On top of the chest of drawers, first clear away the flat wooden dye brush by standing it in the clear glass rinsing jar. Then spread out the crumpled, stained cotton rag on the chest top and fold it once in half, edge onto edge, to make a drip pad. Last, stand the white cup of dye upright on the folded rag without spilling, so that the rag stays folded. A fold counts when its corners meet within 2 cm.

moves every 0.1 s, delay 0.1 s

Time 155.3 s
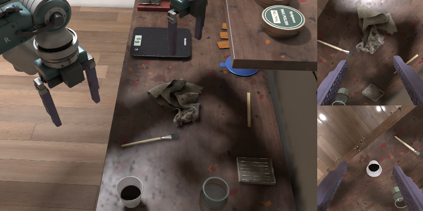C549 R459628357500600500575500567080e412574327 L517634416500600500574500567080e499574469

hold
R500503500 L500503500
R500509500e500509500 L500509500e500509500
R500518500e500518500 L500518500e500518500
R500526500e500525500 L500525500e500524500
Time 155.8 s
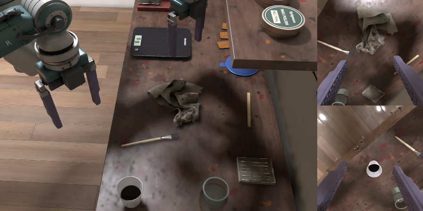C549 R459630357500600500575500567080e412576327 L517637416500600500574500567080e499575469

R500528500e500526500 L500528500e500524500
R500527500e500526500 L500527500e500525500
R500523500e500524500 L500524500e500525500
R500517500e500520500 L500517500e500523500
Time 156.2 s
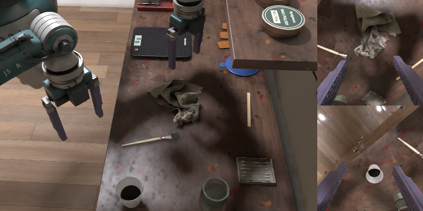C549 R459642357500600500575500567080e412588327 L517649416500600500574500567080e499587469

L500509500e500514500
hold
R500500500
hold
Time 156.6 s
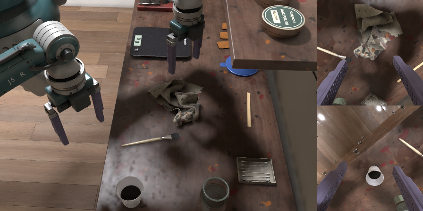C549 R459644357500600500575500567080e412591327 L517651416500600500574500567080e499591469

hold
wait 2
L500501502500498500500
L501502504500496500500
L501504507500493500500
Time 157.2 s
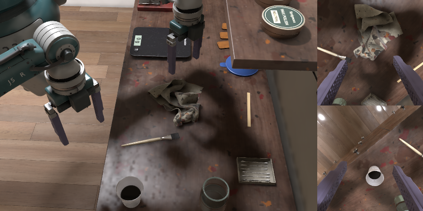C549 R459644357500600500575500567080e412591327 L517651417500600500573500568080e499591470

L501506509501490501500
L500509511501486501500
L499512511500484501500
L497514510500483502500
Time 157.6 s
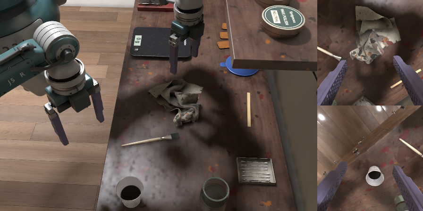C549 R459644357500600500575500567080e412591327 L517654420499600500562500579080e497595472

L494516508500482503500e496514507
L492518504501481503500
L488520500500481504500e499506501
L486521494500483504500e503496497
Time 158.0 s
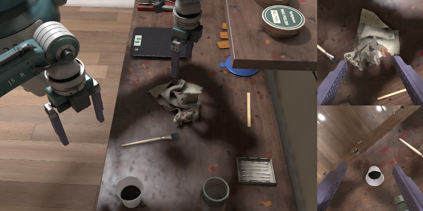C549 R459644357500600500575500567080e412591327 L515660423496600500543502590080e496599474

L484521488500484504500
L483520482500486504500e512455474
R500500500e500501499 L500500500500500500500e500500500
hold
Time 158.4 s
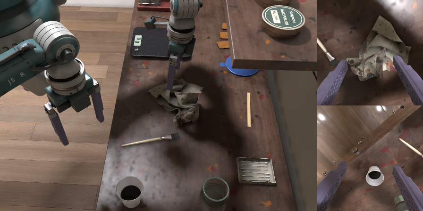C549 R459644357500600500575500567080e412591327 L509668418490599499524504597080e499594470

hold
hold
hold
R500502500500500500460 L500500500500500500460
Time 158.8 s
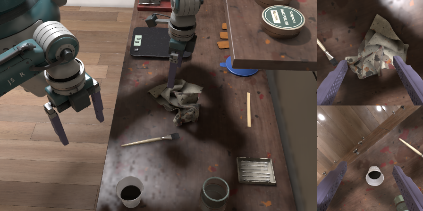C549 R459644357500600500575500567080e412591327 L511666421492600499526503596080e497597473

R497508497500498500460 L498501499500499498500
R494518494499496499460 L497503499500498494500
R489532490499493499500 L494505498499496490500
R485542487498491499460 L493506497499494487500
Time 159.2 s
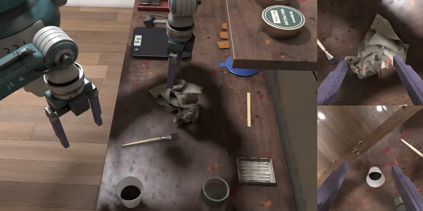C549 R457649355501600499572500569065e410595325 L510667420497600499525502597070e496601474

R486539488498492499465 L493505497499494488500
R490528491499494499500 L495504498499496491500
R496514495500497499500 L498502499
L499501499500499499500
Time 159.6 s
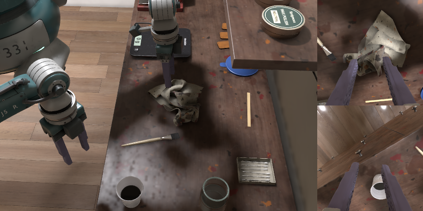C549 R453663351502600498565500576029e405601321 L508668419511599498518500598040e494604476

hold
hold
hold
hold
Le498508502
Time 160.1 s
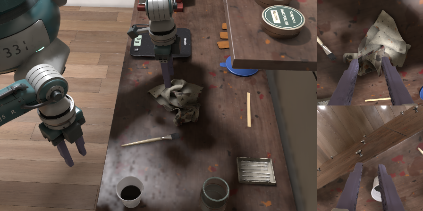C549 R452663351502600498565500576026e405602321 L508669419512599498518500598040e495603475

Le497515501
L500500500e496520500
Le495523500
Le494524500
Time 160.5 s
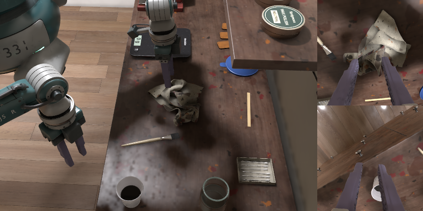C549 R453663351502600498565500576026e405602321 L508668419511599498518500598040e494608476

hold
hold
hold
R498500500499497499500 L498501497500499500500
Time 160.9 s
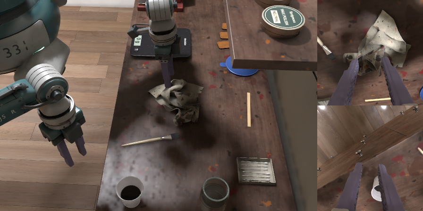C549 R453663351502600498565500576026e405602321 L508669419511599498518500598040e492614475

R497499498499494497500 L496503493500497500500
R494498496499489495500 L493505487500495501500
R492497494498485494500 L490507481500494502500
R490496494497482493500 L487508477500493503500
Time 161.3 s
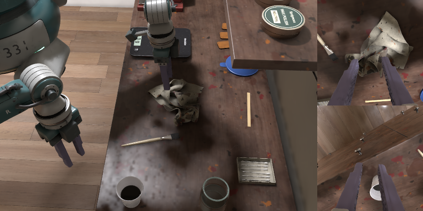C549 R451663350506600497559498581026e402601320 L506670417511599498514500599040e494614473

R491496493497481492500 L487508475500492503500e504528472
R491496494498481492500 L487508476500492502500e504520473
R490496494498480492500 L487508476500492502500e504515474
R490496494498480492500 L486509476500492502500e503513474
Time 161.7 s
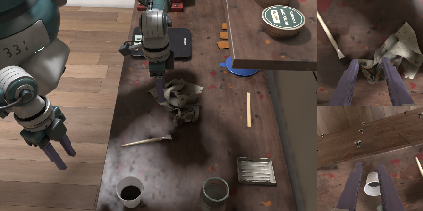C549 R447661347519598497533496594026e390601315 L501673406507600500503500600040e496626459

R490496494497481492500 L486509475500492503500e503510474
R490496495497481492500 L487508476500492503500e503508475
R490497495498481492500 L487509476499492502500e502506476
R491497496498483493500 L485512474499492502500e501505476
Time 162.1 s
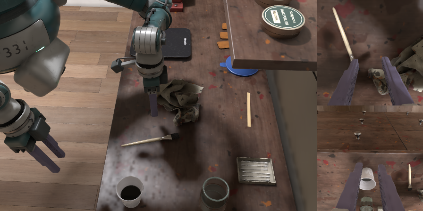C549 R444659345529596499509498600026e381601313 L496676398504600501493499600040e497629451

R492497496498486494500 L483516473499491503500e500505474
R495498497499491497500 L482522473499490503500e496510475
R498499499500495498500 L483527476499491502500
L488524484499494501500
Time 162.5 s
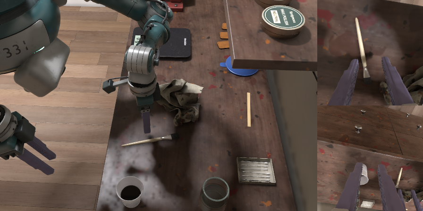C549 R441658344537593504490500599026e371601312 L490683387501600501481499598040e497632441

R500500500 L494517492
L498509498500499500500
hold
hold
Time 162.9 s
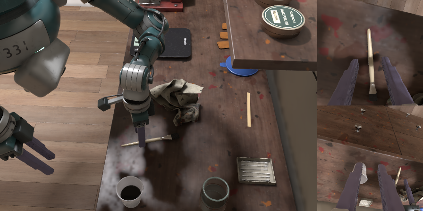C549 R441658344538593505488500599026e370601312 L486690383500600500475500597040e494636437

hold
L499508501500502500500
L498516501500504500500
L498518501500504500500
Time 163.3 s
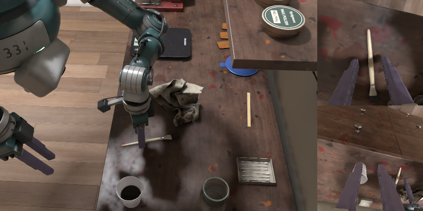C549 R441658343537593505488500599026e370601312 L486693383500600500478500597040e494637438

L500515501
L500509500
hold
L500502500500500500494
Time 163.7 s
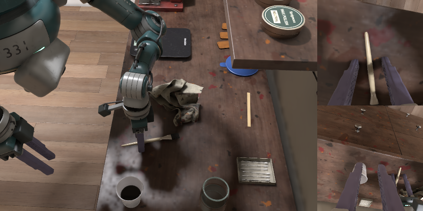C549 R441658344538593505488500599026e370601312 L486697383500600500479500598040e493638438

hold
hold
hold
hold
L500502501500500500494
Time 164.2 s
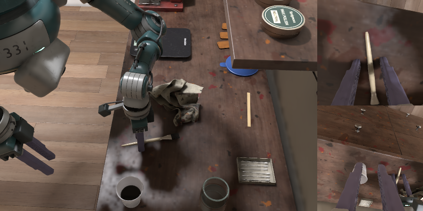C549 R441658343537593505488500599026e370601312 L486697383500600500479500598034e493638438

hold
L500502501500500500494
hold
L499502500500500500494
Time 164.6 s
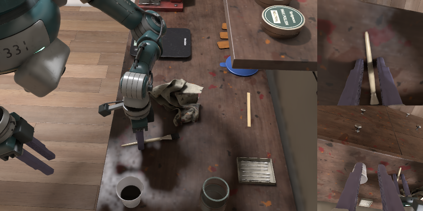C549 R441658343538593505488500599026e370601312 L486697383500600500479500598022e493638439

hold
L499502500500500500494
hold
L499502501500500500496
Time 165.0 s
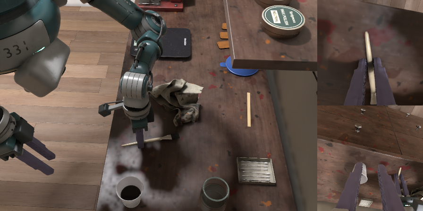C549 R441658343538593505488500599026e370601312 L486697383500600500479500598012e493638438

hold
L500502500500500500497
hold
hold
hold
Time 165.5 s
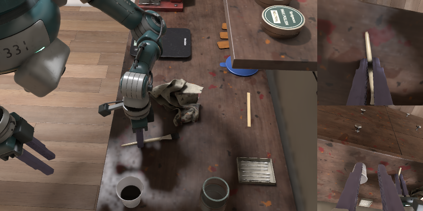C549 R441658344538593505488500599026e370601312 L486697383500600500479500598008e493638439

hold
L500496499
L501489497499498501500
L504476488495495503500
L509467479491490506500
R500500500 L513461467486485509500
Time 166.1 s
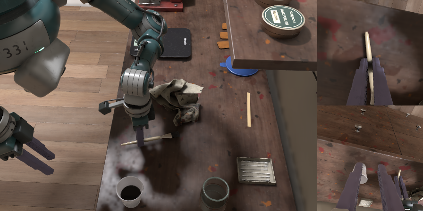C549 R441658344537593505488500599026e370601312 L487691380497600496475504597008e494636438

L517460459482482512500
L519459455480480513500
L522458455479478514500
L524458457479478514500
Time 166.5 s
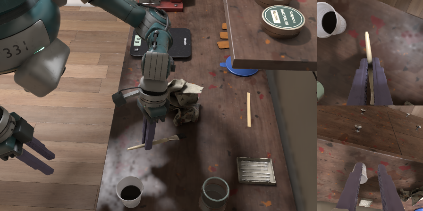C549 R441658344538593505488500599026e370601312 L493677367487596474454517587008e496633436

L527459460479478514500
L528461463479478513500
L529464466479478513500e499500499
L530469468478477513500e497503500
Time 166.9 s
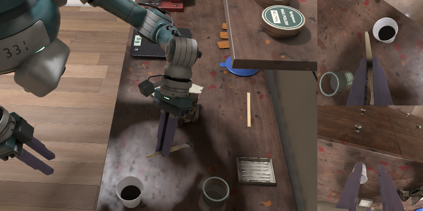C549 R441658344538593505488500599026e370601312 L504659349483578440424528558008e497632433

L532474471478477514500
L532479474479478514500
L532481477479478513500
L531485480479478513500
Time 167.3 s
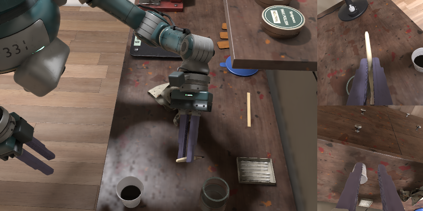C549 R441658344537593505488500599026e370601312 L517648338492555417406523524008e494635432

L531488483479478513500
L530491486480479513500
L526493488483481511500
L519496492488486508500
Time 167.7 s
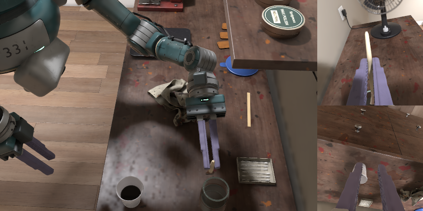C549 R441658344537593505488500599026e370601312 L529643332510530405401507491008e488641429

L512497495492491505500
L506499498496496502500
L502500499498498500500
hold
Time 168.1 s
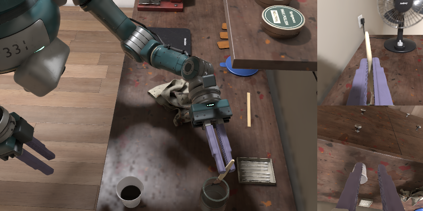C549 R441658344537593505488500599026e370601312 L534642330519521404402500480008e486643428

hold
hold
L499509501
L499521503
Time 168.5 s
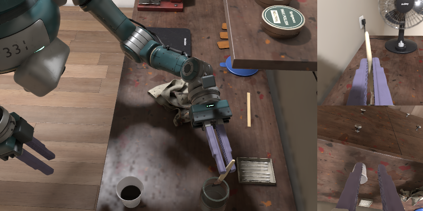C549 R441658344537593505488500599026e370601312 L534643330520521404402500480008e486643428

L499538506
L499548507
L498547506
L499539504
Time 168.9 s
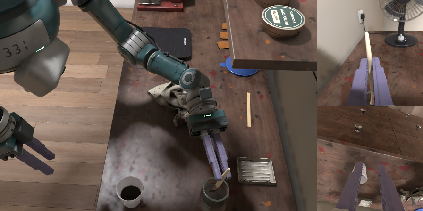C549 R441658344537593505488500599026e370601312 L533655332520521404402500480008e482646429

L500526502
L500516500500500500522
L500507500
hold
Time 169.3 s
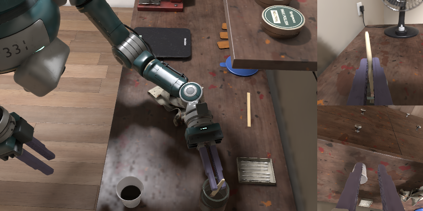C549 R441658344537593505488500599026e370601312 L533667333520520404402500480008e480647426

hold
hold
hold
hold
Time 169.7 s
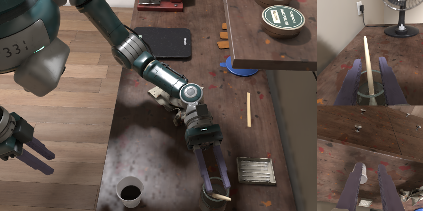C549 R441658344537593505488500599026e370601312 L533668333520521404402500480030e480647427

hold
L499496510
L496491521501500499504
L493487532504502496500
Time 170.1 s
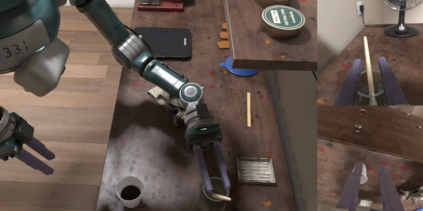C549 R441658343537593505488500599026e370601312 L533667334520521404402500479030e479648428

L491487536508505491500
L491491533514510483500
L493498526519514476500
L494501522523516472500
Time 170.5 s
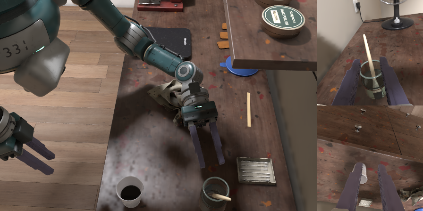C549 R441658344537593505488500599026e370601312 L530663347517529406402514486034e480648443

L495503521524516471500
L495503522524516471500
L495503522522517472500
L494504522520521474500
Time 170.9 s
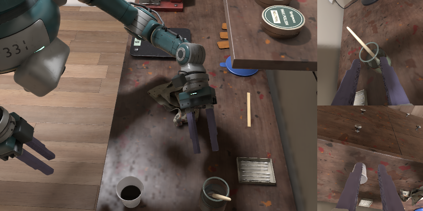C549 R441658344538593505488500599026e370601312 L527664357514555418418553522034e489639452

L493506522519526477500
L492507522518529479500
L491508523518530480500
L490508523517531480500
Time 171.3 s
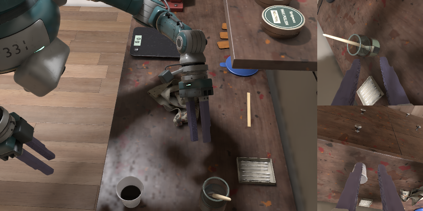C549 R441658344538593505488500599026e370601312 L525666364509570429447564556034e493633455

L491509523517531480500
L492509523517531480500
L493508523517531481500
L493507523517531481500
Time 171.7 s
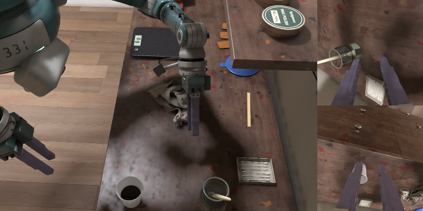C549 R441658344538593505488500599026e370601312 L521669374503583445495555583034e497627457

L493508523517532481500
L493508522515534485500
L493509520513536489500
L494509518512537492500
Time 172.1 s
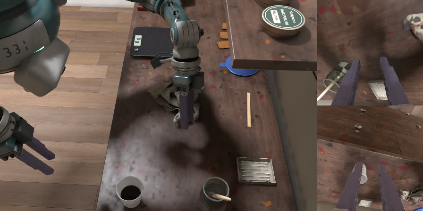C549 R441658344537593505488500599026e370601312 L518672383505593463544531584034e499623457

L494510517511539494500
L494509517511539495500
L494509517511539495500
L494509517511539495500
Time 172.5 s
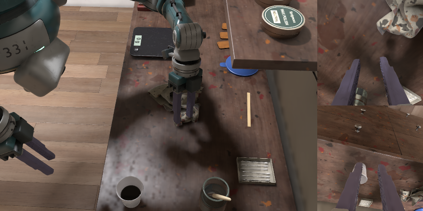C549 R441658344537593505488500599026e370601312 L516676390498597477583514554034e500622456

L495510517511539495500
L496512517511537495500
L497513515509532495500
L498515510506522497500
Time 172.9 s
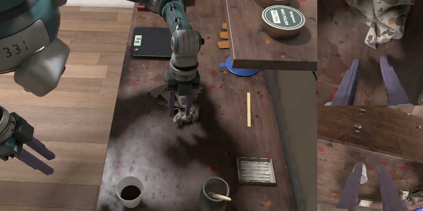C549 R441658344537593505488500599026e370601312 L514680396497600494600503507034e500622454

L499514505503510498500
L499510501
L500505500501501500500
L500501500
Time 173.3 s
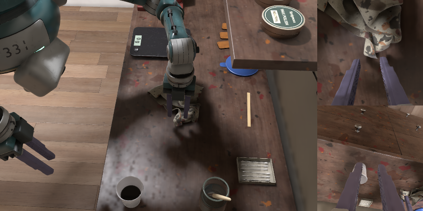C549 R441658344537593505488500599026e370601312 L513685399500600500599500487034e500623453

L500499500500500500500
hold
hold
L501502499500494500497
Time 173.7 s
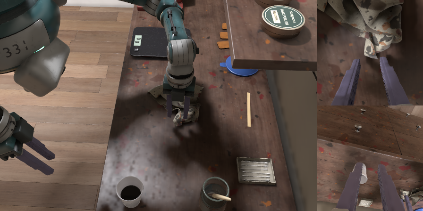C549 R441658344537593505488500599026e370601312 L513685399500600500599500486034e500623453

L501504499500488500500
L501505499500483500500
L502505499500481500500
L502506498500479500497
